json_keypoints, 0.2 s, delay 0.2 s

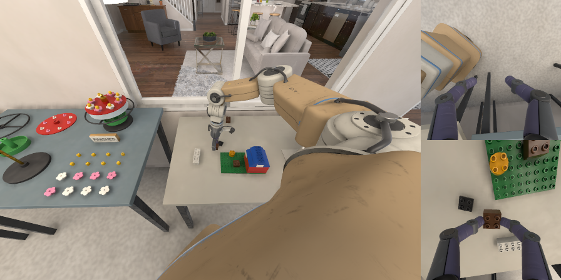R 423 -402 53, 0 0 -100, -56 83 0, 25, tips 0 -19 145, 0 22 146. L 277 342 133, 0 0 -100, 73 68 0, 51, tips 0 34 146, 0 -33 146. Base. Head -42 48. Camera 81 -53 639, 49 -45 -75, -67 -74 0
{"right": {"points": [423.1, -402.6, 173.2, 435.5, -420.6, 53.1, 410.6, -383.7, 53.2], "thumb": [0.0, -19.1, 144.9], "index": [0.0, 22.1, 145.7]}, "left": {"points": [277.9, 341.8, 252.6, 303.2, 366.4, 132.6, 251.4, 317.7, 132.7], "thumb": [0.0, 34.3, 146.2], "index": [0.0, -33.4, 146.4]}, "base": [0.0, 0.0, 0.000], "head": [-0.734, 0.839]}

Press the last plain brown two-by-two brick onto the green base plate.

{"right": {"points": [374.7, -386.2, 174.0, 384.3, -397.5, 54.0, 364.9, -374.6, 54.1], "thumb": [0.0, 9.1, 130.1], "index": [0.0, -19.9, 122.7]}, "left": {"points": [277.8, 341.7, 252.7, 303.4, 366.4, 132.6, 251.1, 317.4, 132.8], "thumb": [0.0, 33.7, 145.4], "index": [0.0, -33.0, 146.2]}}
